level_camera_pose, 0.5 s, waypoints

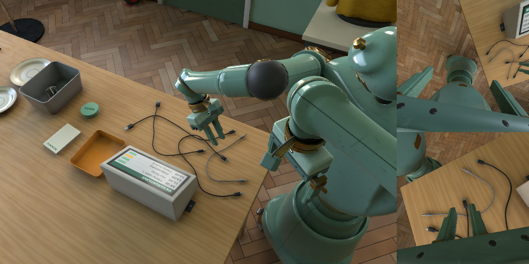R 36 834 607, 40 83 -38, -68 0 -73, 24. L 166 571 324, 0 100 0, -44 0 90, 110. Camera 924, -3 80 61, 100 3 0
R509709402540583462432500427024 L542643331500600500456500590110

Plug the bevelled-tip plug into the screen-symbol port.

R510709401541584464434500425024
